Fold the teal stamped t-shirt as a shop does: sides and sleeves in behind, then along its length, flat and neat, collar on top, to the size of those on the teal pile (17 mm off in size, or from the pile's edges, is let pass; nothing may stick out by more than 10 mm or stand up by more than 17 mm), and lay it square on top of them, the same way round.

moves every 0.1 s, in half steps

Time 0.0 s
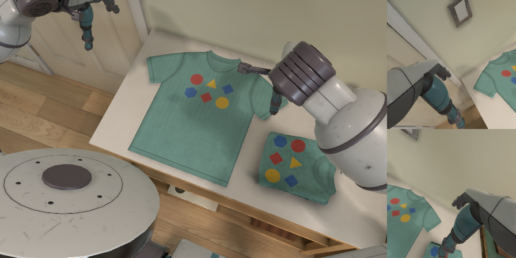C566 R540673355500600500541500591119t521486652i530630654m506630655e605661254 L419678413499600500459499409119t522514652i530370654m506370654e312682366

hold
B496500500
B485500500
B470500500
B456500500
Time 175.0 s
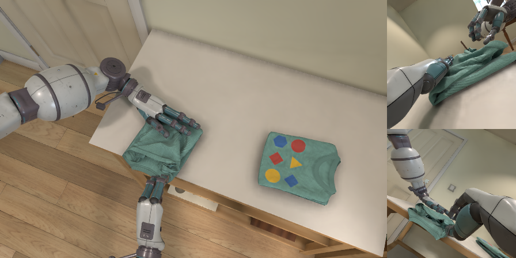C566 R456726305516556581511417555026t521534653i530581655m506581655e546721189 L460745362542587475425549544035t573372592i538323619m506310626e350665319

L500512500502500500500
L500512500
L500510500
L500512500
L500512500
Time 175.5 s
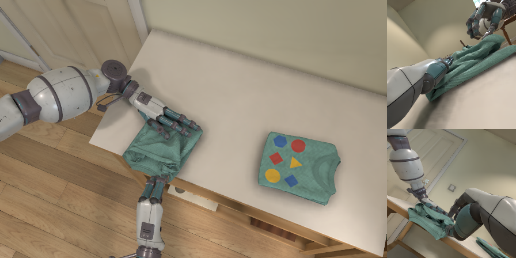C566 R456726305516556581511417555026t521534653i530581655m506581655e546721189 L460749362542587476425549544035t573372592i538323619m506310626e351667319

L500512500
L500510500
L500512500
L500512500
L500512500
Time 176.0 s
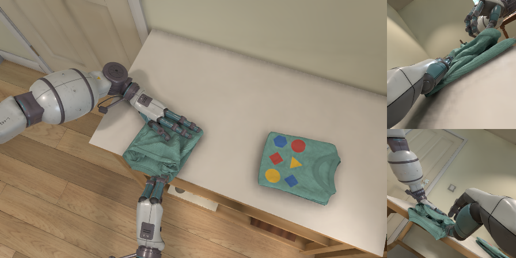C566 R456726305516556581511417555026t521534653i530581655m506581655e546721189 L460752363542587476425549544035t573372592i538323619m506310626e352669319

L500512500
L500512498t500499500
L500512498
L500514500
Lt497499500
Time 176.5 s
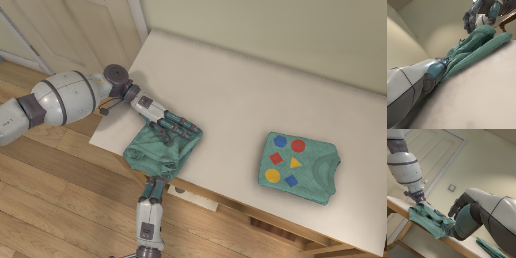C566 R456726304516556581511417555026t521534653i530581655m506581655e546721189 L460754362542587476425549544035t573372591i538323619m506310625e352671319

L500500500t498499500
Lt501500500
Lt500500501
Lt500501501
Lt499500501
Lt496499501
Lt494498500
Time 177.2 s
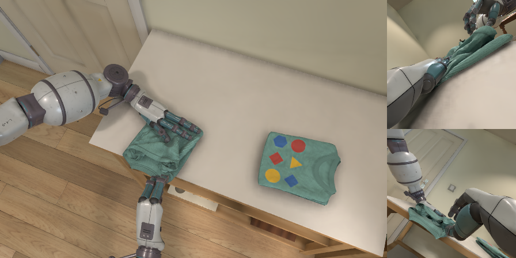C566 R456726304516556581511417555026t521534653i530581655m506581655e546721189 L460754362542587476425549544035t573372592i538323619m506310625e352671319

Lt497499500m500501501
Lt500501500
Lt502501500
Lt502501500
Lt502501500
Lt502501500
hold
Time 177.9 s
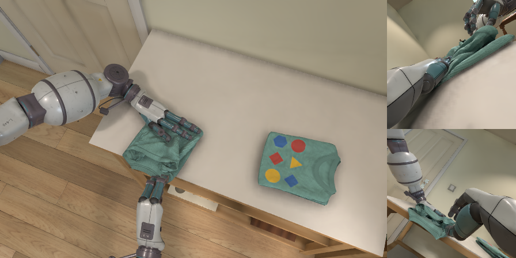C566 R456726304516556581511417555026t521534653i530581655m506581655e546721189 L460754362542587476425548544035t572372592i538323619m506311626e352671319

L500500502t502500500m499500500
L500488502
L500476500
L500462498500500500500
L499456496m501500500
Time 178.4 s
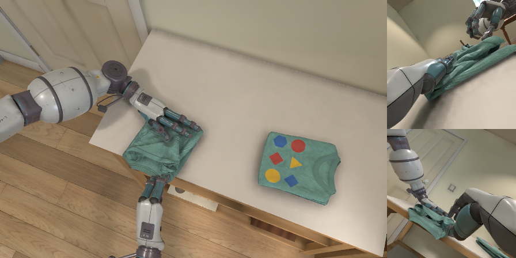C566 R456726305516556581511417555026t521534653i530581655m506581655e546721189 L460748362542588476424548544035t574372592i538323619m506311626e351668319

L493454493
L490460486498502500500
L490468484
L494478487
L497490493500500500500
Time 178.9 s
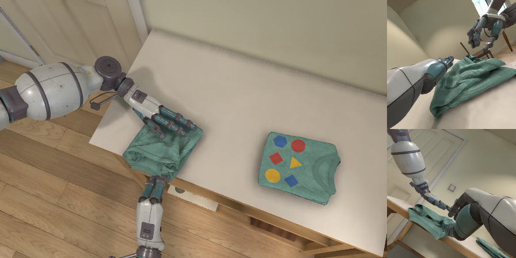C566 R456726305516556581511417555026t521534653i530581655m506581655e546721189 L458739359542587475425549544035t574372592i538323619m506311626e345661319

hold
hold
hold
hold
L488500498
L476500496502500502500
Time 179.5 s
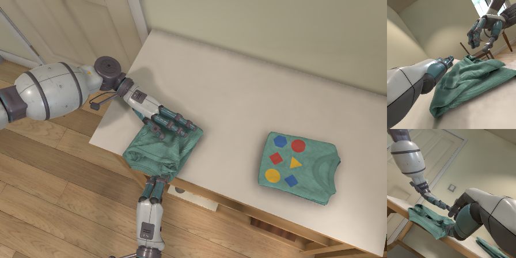C566 R456726305516556581511417555026t521534653i530581655m506581655e546721189 L457739359542587475425549545035t574372592i538323619m506311626e343660319

L462500494503500505500
L455500489503500505500e460476496
L453502489501500504500e460476494
L457504492501500504500e464484495
L460516494503500505500e462500494
